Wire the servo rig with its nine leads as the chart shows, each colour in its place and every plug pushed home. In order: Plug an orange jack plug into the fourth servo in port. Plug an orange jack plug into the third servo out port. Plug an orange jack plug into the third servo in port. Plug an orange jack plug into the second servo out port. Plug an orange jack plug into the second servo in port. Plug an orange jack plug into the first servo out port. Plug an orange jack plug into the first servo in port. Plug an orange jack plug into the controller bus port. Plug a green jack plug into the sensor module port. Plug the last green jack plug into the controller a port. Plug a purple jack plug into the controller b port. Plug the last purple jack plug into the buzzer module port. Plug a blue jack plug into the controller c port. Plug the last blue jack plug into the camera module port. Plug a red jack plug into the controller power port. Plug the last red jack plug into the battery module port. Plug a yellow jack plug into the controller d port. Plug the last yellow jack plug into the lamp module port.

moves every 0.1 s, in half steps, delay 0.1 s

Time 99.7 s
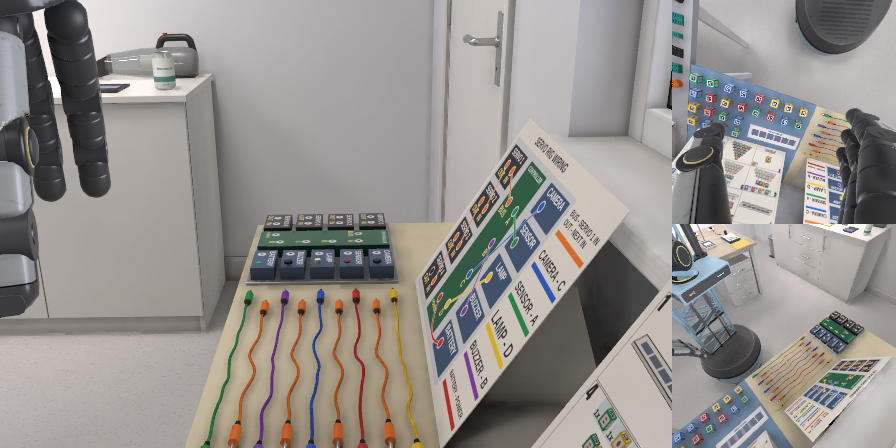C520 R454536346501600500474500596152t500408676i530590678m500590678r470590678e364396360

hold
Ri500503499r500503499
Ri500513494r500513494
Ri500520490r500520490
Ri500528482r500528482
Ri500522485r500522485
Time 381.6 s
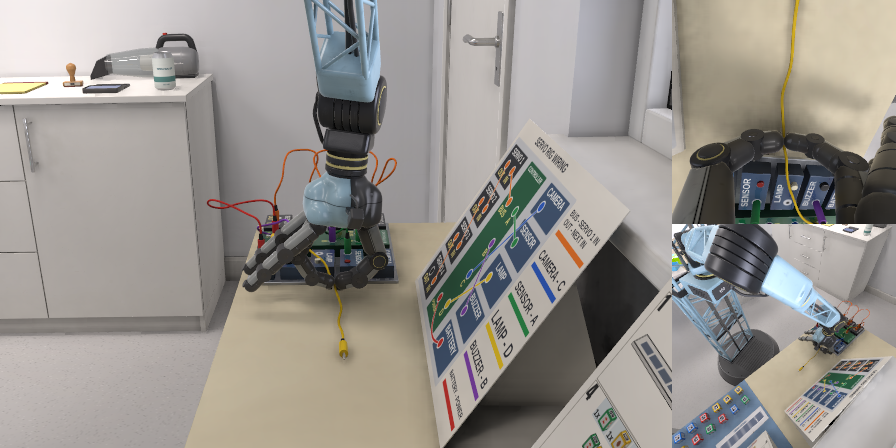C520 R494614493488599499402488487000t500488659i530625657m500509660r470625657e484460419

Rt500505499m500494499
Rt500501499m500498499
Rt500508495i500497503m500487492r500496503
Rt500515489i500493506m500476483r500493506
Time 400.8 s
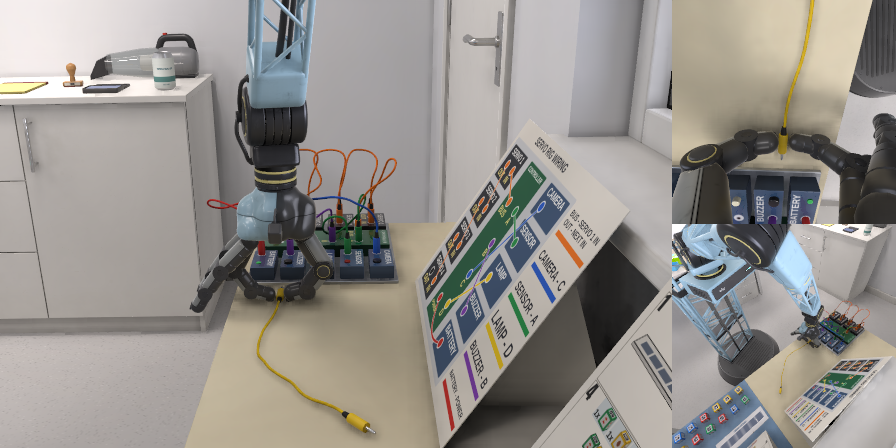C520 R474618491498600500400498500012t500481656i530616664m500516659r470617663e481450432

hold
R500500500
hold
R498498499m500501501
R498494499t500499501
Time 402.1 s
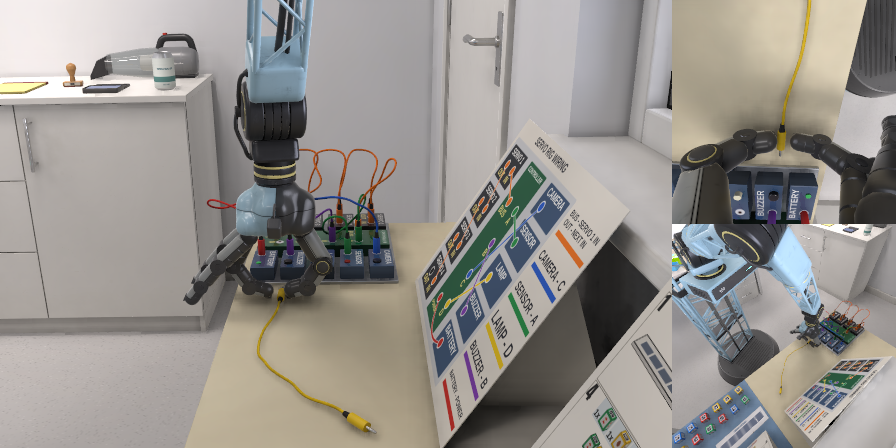C520 R474616491498600500400498500015t500479658i530624658m500518660r470624657e480448431

R502508501500502500500
R503514503500504500500
R502512501
hold
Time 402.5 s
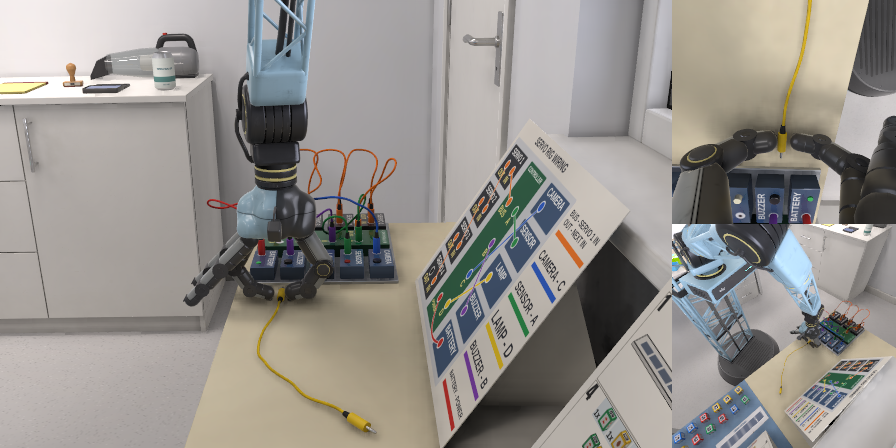C520 R474618491498600500400498502014t500480658i530625657m500518660r470625657e481450432

Rm500501500
hold
Rt500501501m500499501
Rt500504501m500496501
hold
Rt500504500m500495500
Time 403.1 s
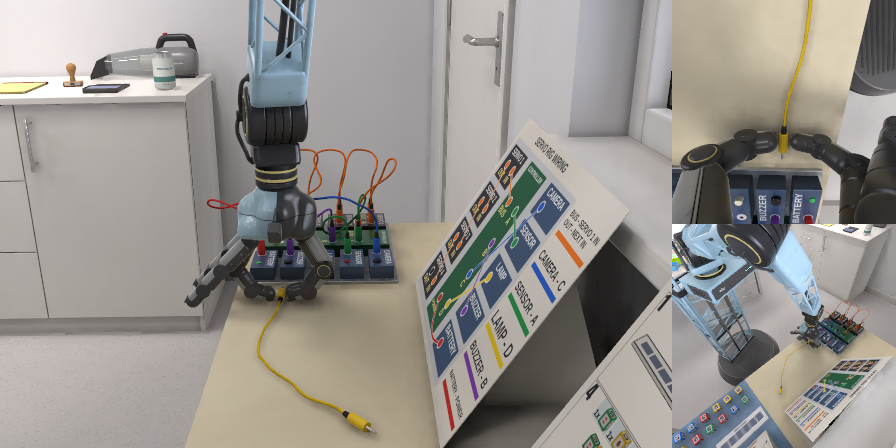C520 R474618491498600500400498502013t500481657i530624657m500517660r470625657e481450432

Rt500504500m500495500
Rt500499500m500499499
Rt500505497i500498502m500489494r500498502
Rt500512492i500495505m500479486r500494505
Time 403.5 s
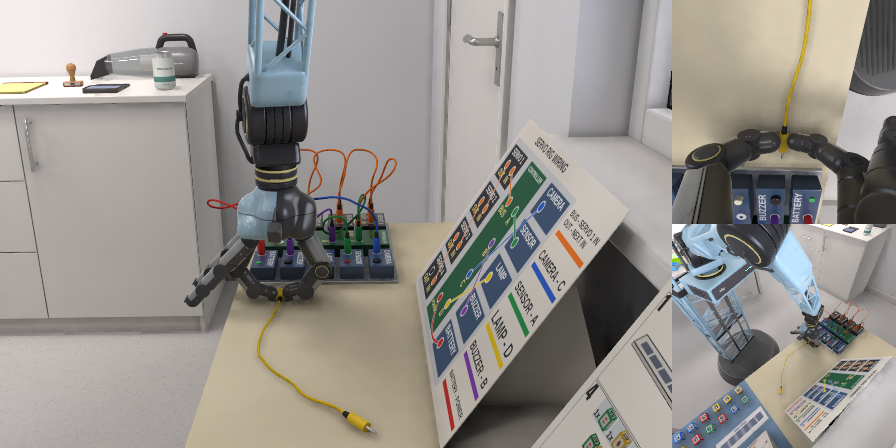C520 R474618491498600500400498502006t500484658i530624657m500514660r470625657e481450432

Rt500516489i500491507m500473481r500491508
Rt500516490i500492507m500475482r500492507
Rt500517490i500492506m500474483r500492506
Rt500517491i500492506r500492506
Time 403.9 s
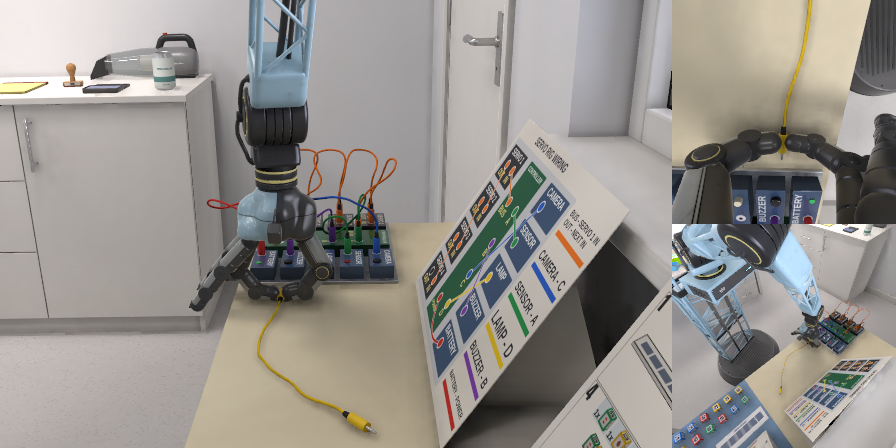C520 R474618491498600500400498502002t500485656i530617664m500511658r470617664e481450432

Ri500492505r500494504
Ri500492505r500498501
Ri500493504
Ri500493504r500502499
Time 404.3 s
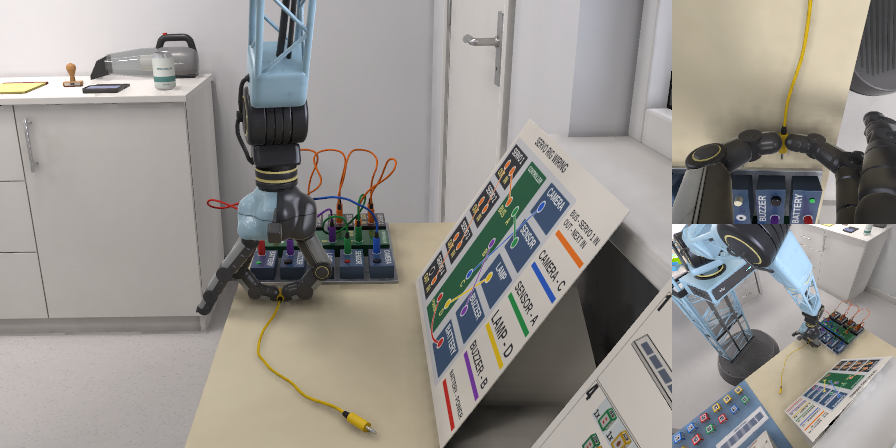C520 R474618491498600500400498502002t500486656i530607670m500511659r470606671e481450432

hold
Ri500495503
hold
hold
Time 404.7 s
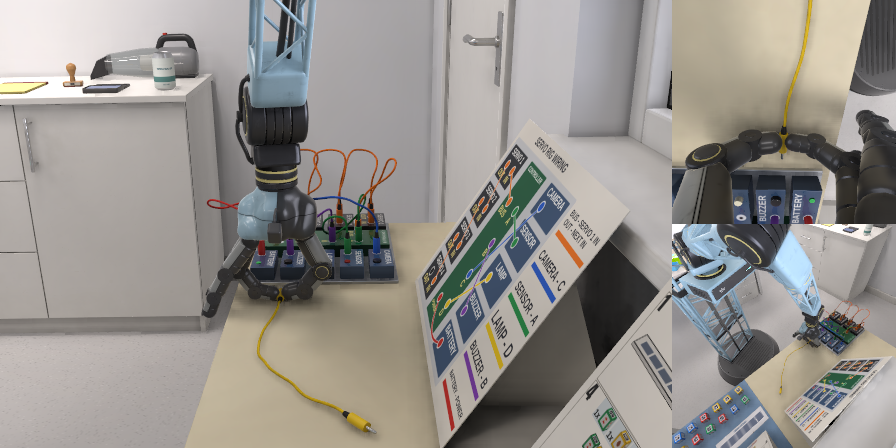C520 R474618491498600500400498502002t500486656i530601674m500511659r470606671e481450432

hold
R500500500
R500488500
R499474502
R502466504490500499500
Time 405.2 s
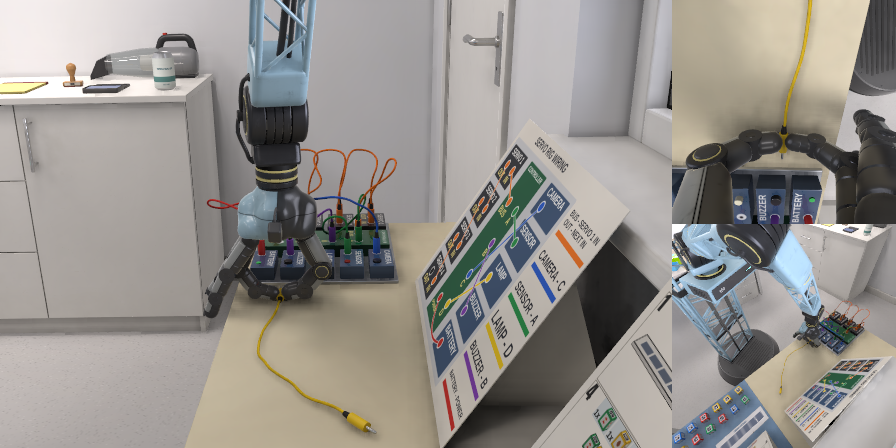C520 R474617491498600500400498502002t500486657i530599675m500511659r470607671e481449432

R505470507479500500500
R505480512470500501500
R504486514465498501500
R504490514463498500500
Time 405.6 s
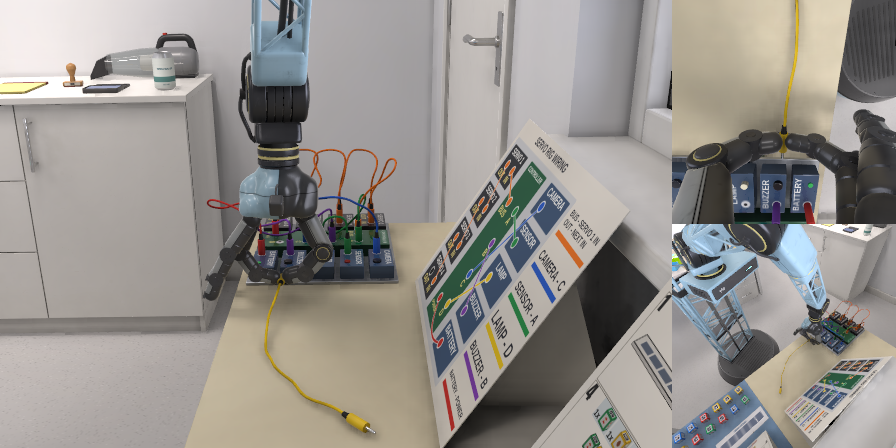C520 R475611492498599488400498502002t500486657i530599675m500511659r470607671e479446438

R504492514463498500500
R504490511463498500500
R505490512463498500500
R505490512463500500500
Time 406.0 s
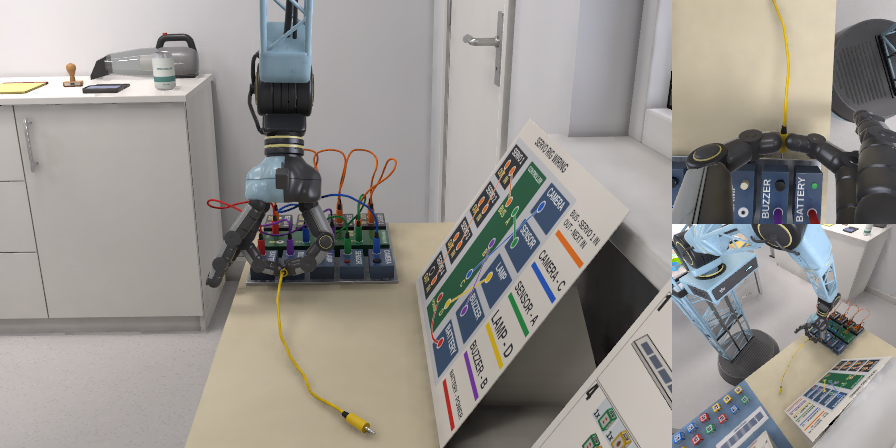C520 R476609493498593463400498501002t500486657i530599675m500511659r470607671e477449454

R505492512463500500500
R504490511469498499500
R502492510473498500500
R502496504483498498500
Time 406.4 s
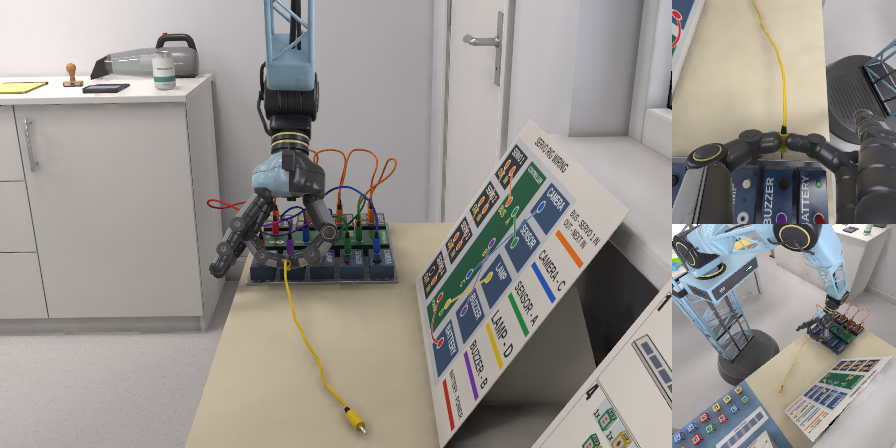C520 R477607495498582442400498501002t500486657i530599675m500511659r470607671e475456469

hold
hold
hold
hold
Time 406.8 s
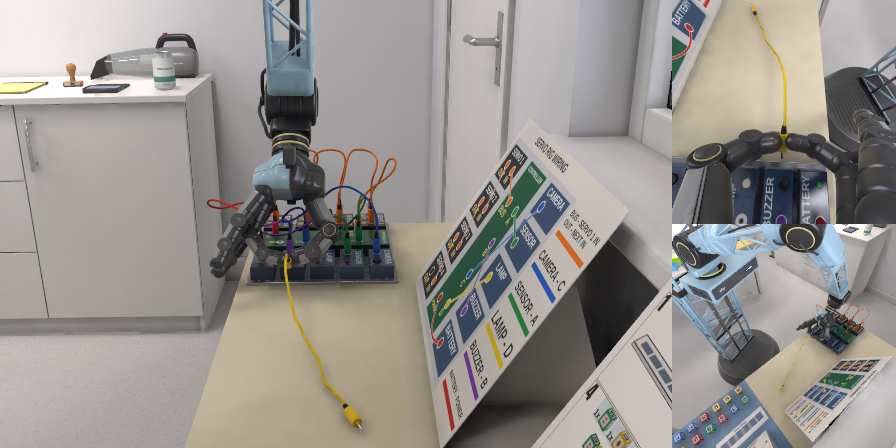C520 R477606495499577436400498500002t500486657i530599675m500511659r470607671e474459474

hold
Rt500516489i500513492r500507495
Ri500517489
Ri500517489
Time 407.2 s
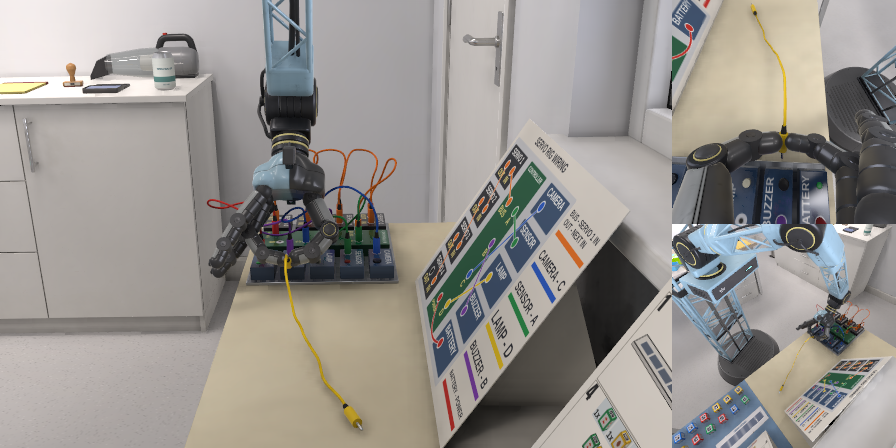C520 R477606496499577436400498500002t500486657i530604672m500511659r470609670e474459474

Ri500515488r500507495
Ri500513489
Rr500506495
Rr500506495
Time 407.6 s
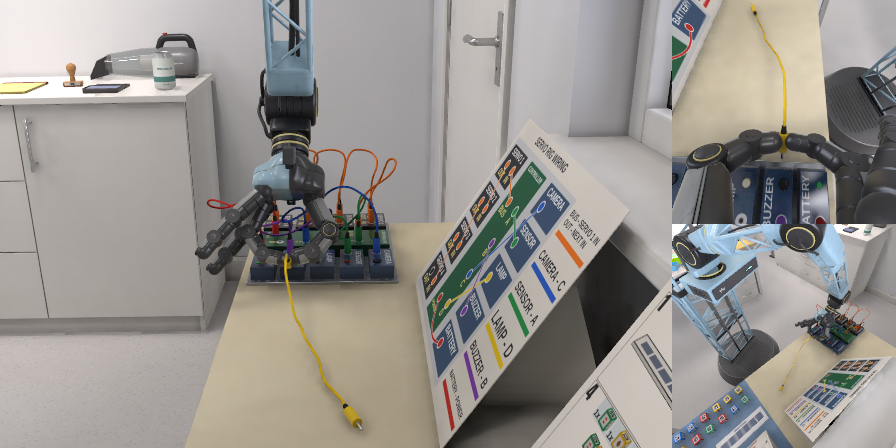C520 R477606496499577436400498500002t500486657i530623658m500511659r470615665e474459474

Rr500506495
hold
hold
R499510513
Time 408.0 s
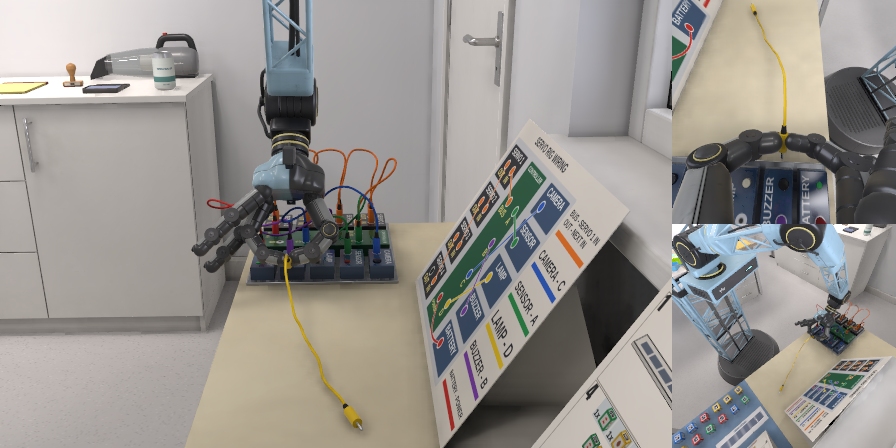C520 R477606496499577436400498500002t500486657i530626655m500511659r470619662e474459474

R500518524
R500512527508500499500
R500498521520502499500
R499490520533502499500
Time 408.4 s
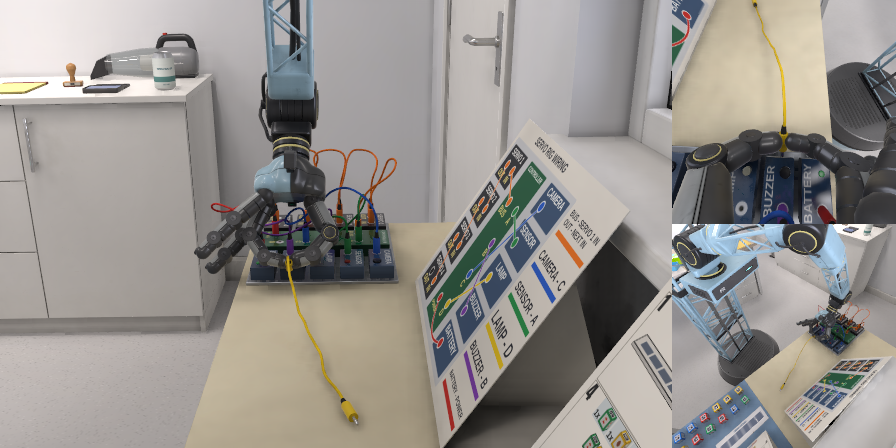C520 R477608499499579439400498500002t500486657i530626655m500511660r470620661e474461475

R499486526540500500500
R499488528543500500500
R499490528543500500500
R499494523540500500500
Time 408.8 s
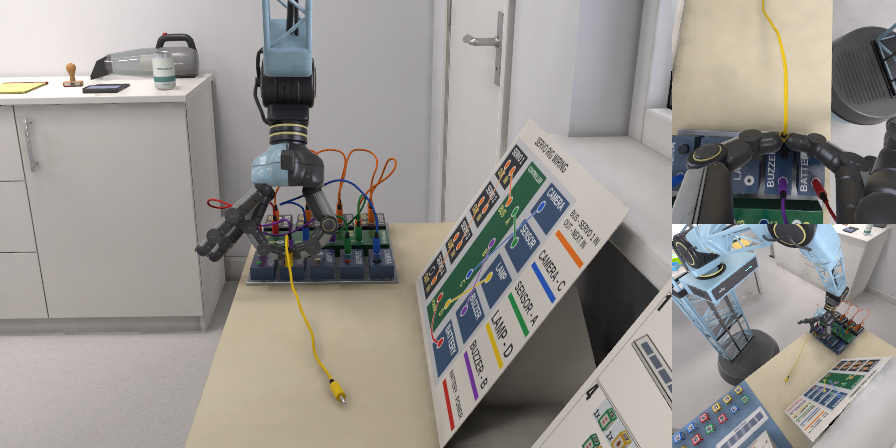C520 R477607504499592462400499501003t500485658i530626655m500512661r470620661e476452463

R498492517533500499500
R501474508518502500500
R502450504506500500500e494464468
R500420506494498500500
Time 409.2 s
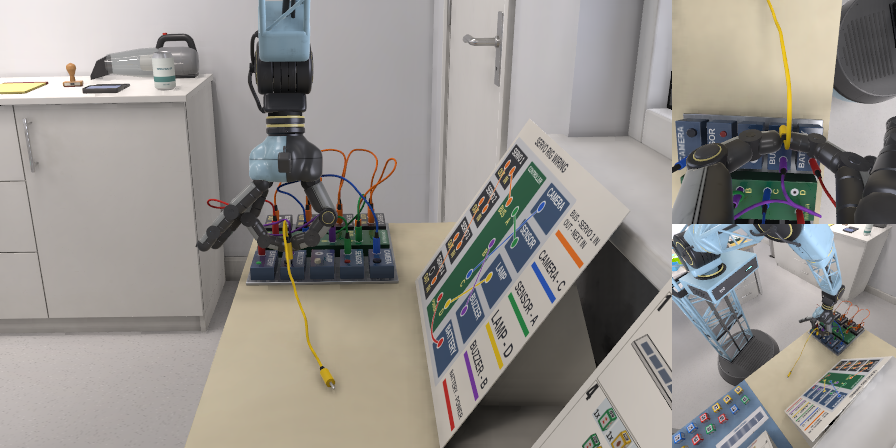C520 R476603508500598479400500501003t500485658i530626655m500512661r470620661e476445453

R497404516489492501500
R485426556489480501500
R475462595492466501500
R470496614494460500500
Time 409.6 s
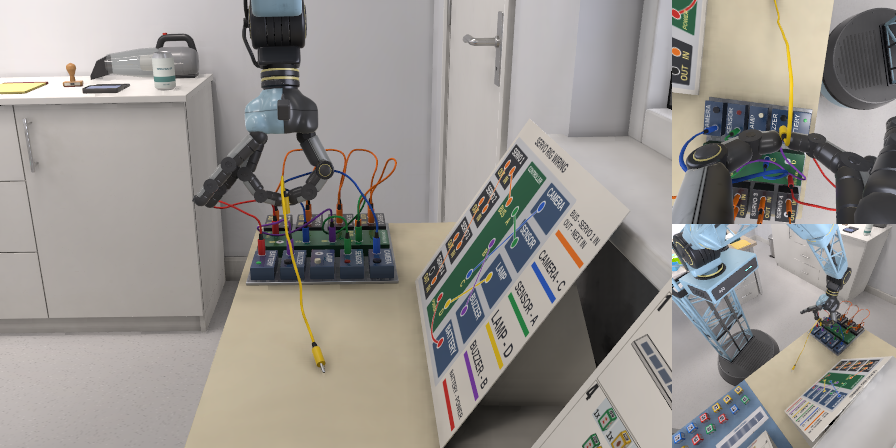C520 R475587515503597474400500490003t500485658i530626655m500512661r470620661e472435453

R472516608497462500500
R479540572498474499500
R490558536500486500500
R496562510
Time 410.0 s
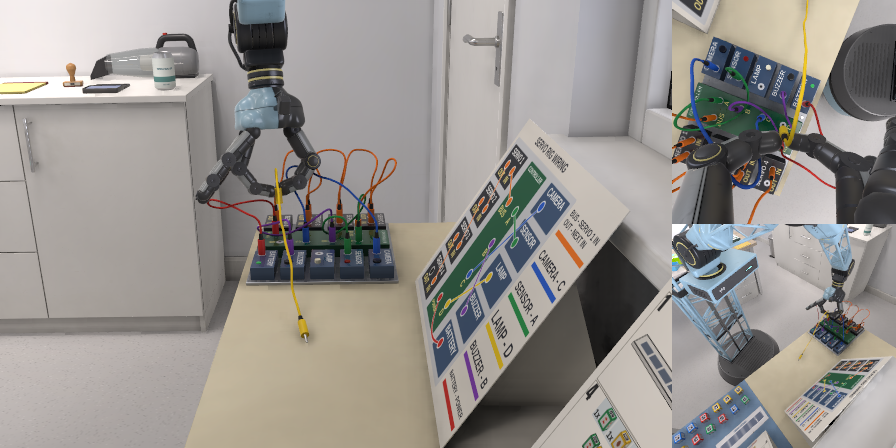C520 R470592534508596473405499468003t500485658i530626655m500512661r470620661e469443471

R499552502
R498532499
hold
hold
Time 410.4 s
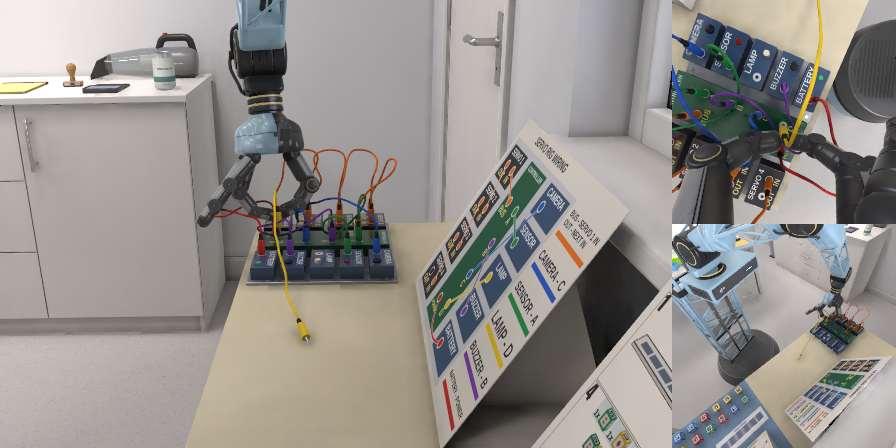C520 R470601535508596473406499467003t500485658i530626655m500512661r470620661e471451475

hold
R500500500
hold
hold
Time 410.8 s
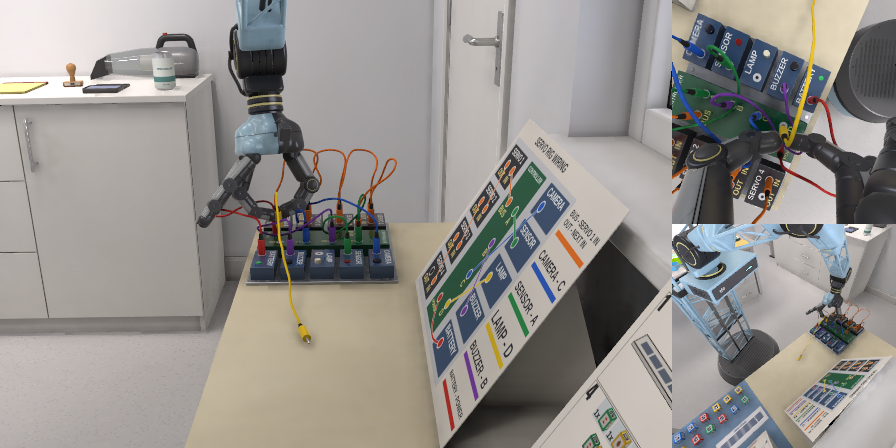C520 R470601535508596474406499467003t500485658i530626655m500512661r470620661e471451475

hold
hold
hold
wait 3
R500504500505500504500
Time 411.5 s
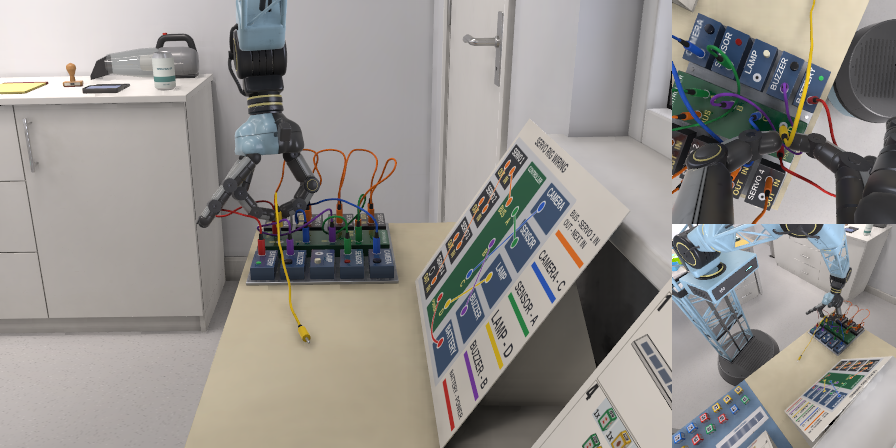C520 R470601535508596474406499467003t500485658i530626655m500512661r470620661e471451475

R501508498508500507500
R503510497509500511500
R503510497508500509500
R501506498506500505500
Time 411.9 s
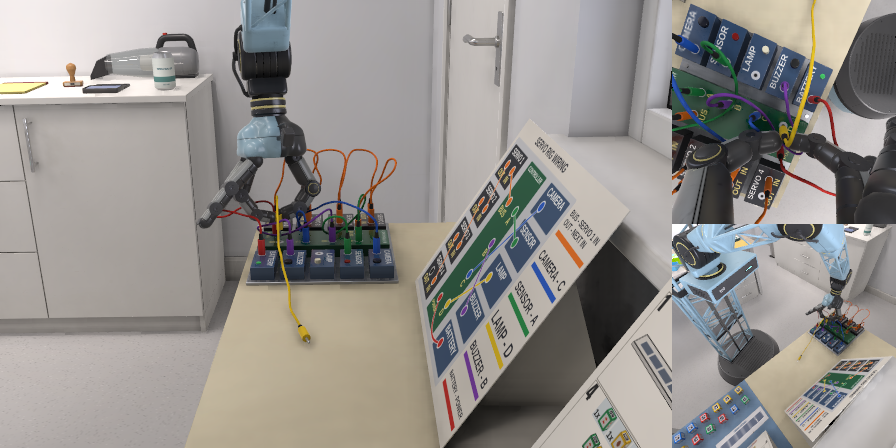C520 R470603535503598478406496467003t500485658i530626655m500512661r470620661e474453470

hold
hold
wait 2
R498502499
hold
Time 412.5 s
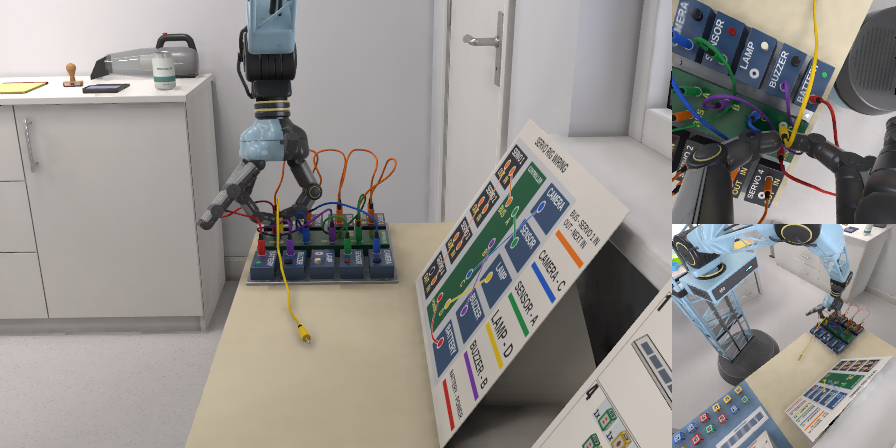C520 R470603535502598480406495467003t500485658i530626655m500512661r470620661e474453469

hold
hold
hold
R500506500500500503500
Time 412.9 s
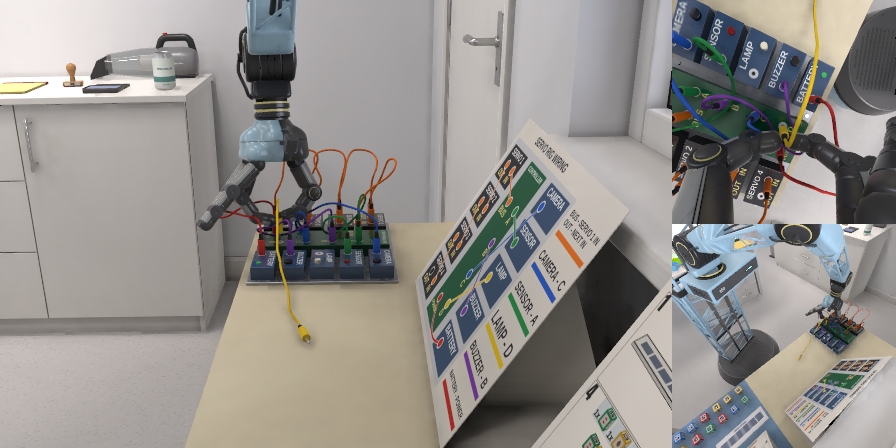C520 R470603535502598480406495467003t500485658i530626655m500512661r470620661e474453469

R499510502
R500512500
R500508500
hold
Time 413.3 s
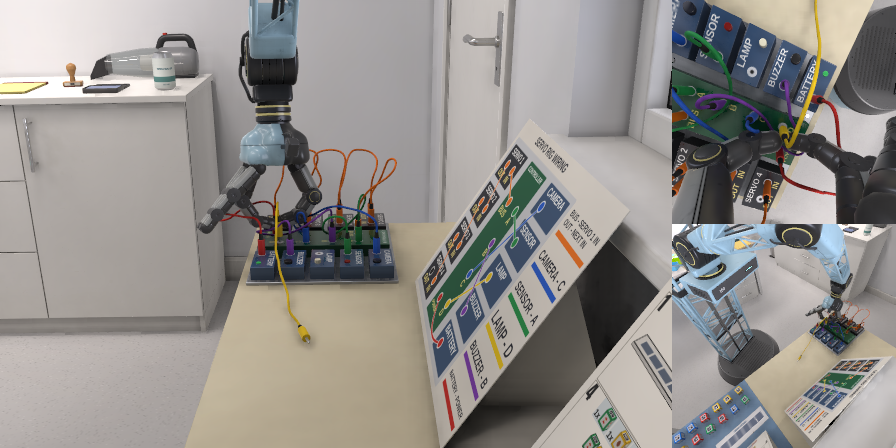C520 R470605535501598480406494467003t500485658i530626655m500512661r470620661e475455469

hold
hold
Rt500498500i500499501m500503499r500505496
Rt500494501m500506499
Rm500507498
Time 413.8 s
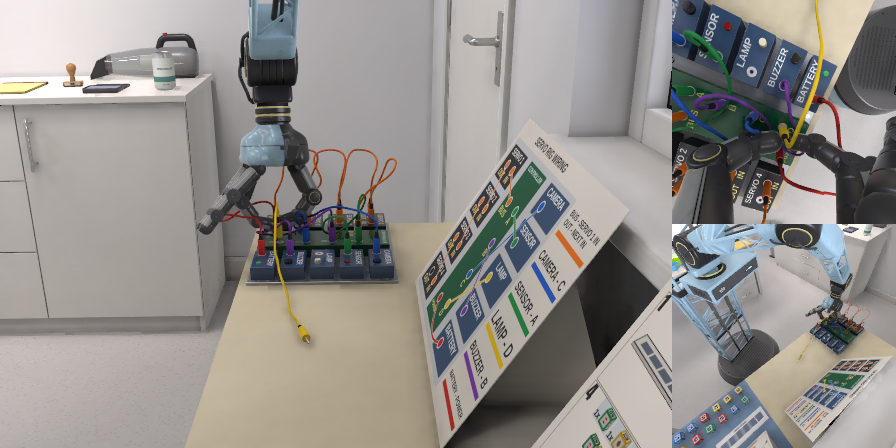C520 R470605535501598480406494467004t500485657i530626656m500512660r470622660e475455469

Rt500494501i500499501
R500500500t500495500m500502500
Rm500499501
Rt500498500
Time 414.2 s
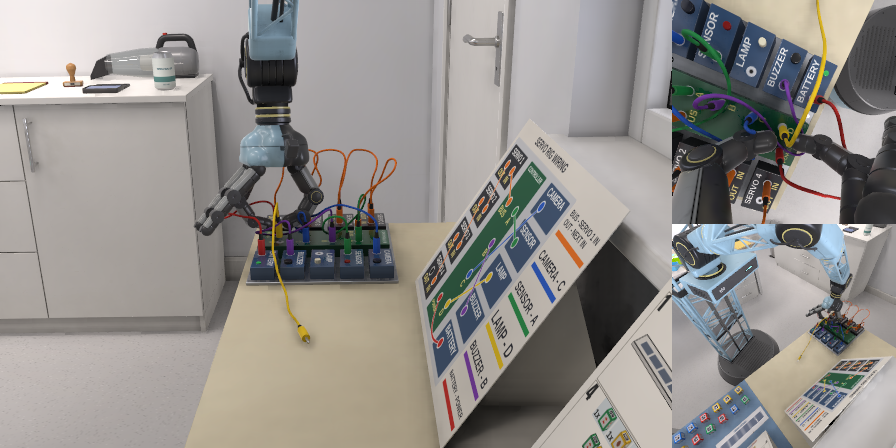C520 R470606535501598480406494467016t500479658i530625657m500518659r470624657e475455469

hold
Rt500500501
Rt500501501
Rt500502500
R500498497t500502500
R501492493t500502500
R502488491501500498500
R501486490
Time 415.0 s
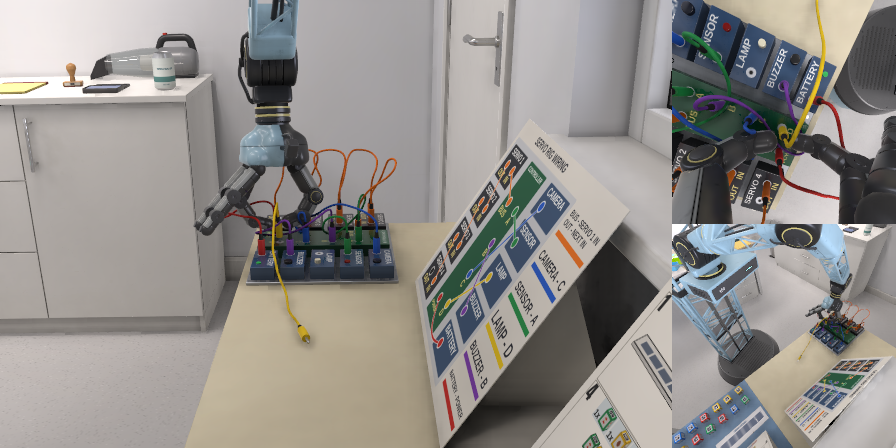C520 R470605534501598480406494467014t500480658i530625657m500517660r470624657e475454468

R499490492t500501500
hold
hold
R501500498
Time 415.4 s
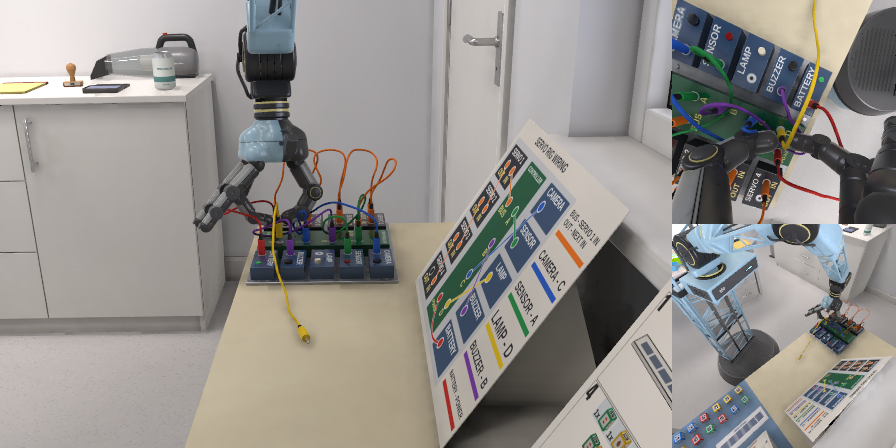C520 R470603533502598481406495466013t500481658i530625657m500517660r470624657e474452467

hold
hold
hold
R502498501
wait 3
Rt500503500m500497500
Rt500505500m500495500
Rm500495500
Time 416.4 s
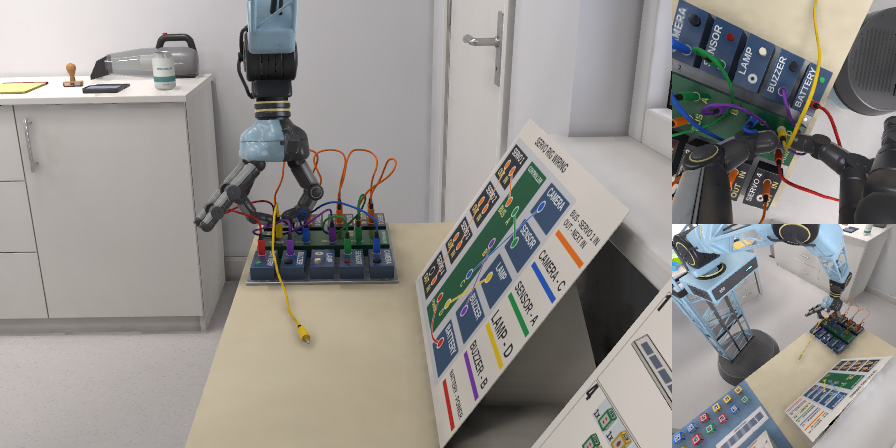C520 R470603533502598481406495467012t500481658i530625657m500516660r470624657e474452467

Rt500504500m500495500
Rt500500499m500499499
Rt500503498i500497502m500494497r500498502
Ri500495504r500497503
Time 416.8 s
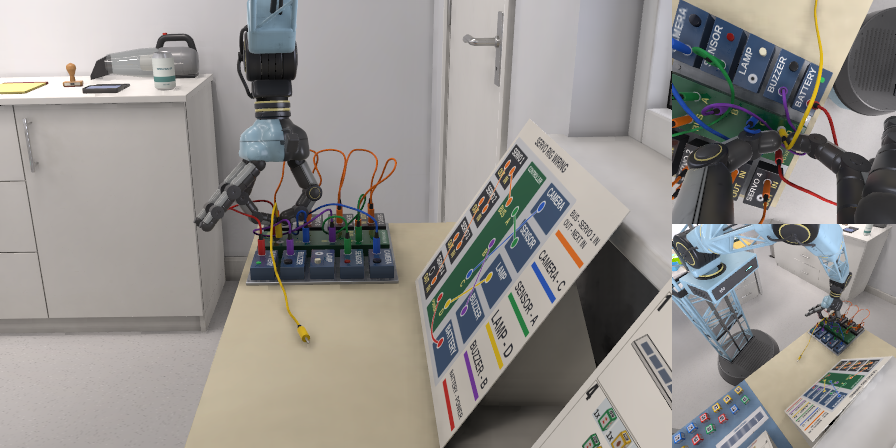C520 R470603533502598481406495467005t500485659i530625657m500513661r470624657e474452467

Ri500495504
Ri500497503
Rt500504498i500496503m500494497r500498502
Ri500496503m500493497
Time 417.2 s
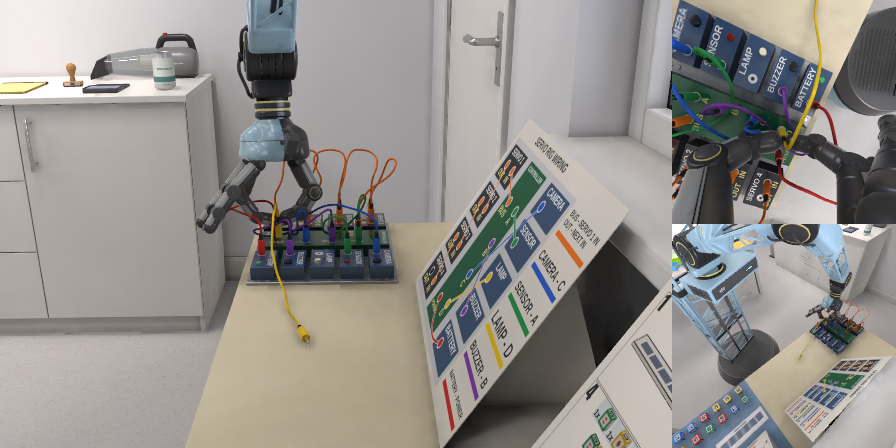C520 R470603533502598481406495467004t500485658i530620661m500512660r470622660e474452467

Ri500507494r500505495
hold
hold
Rr500506494
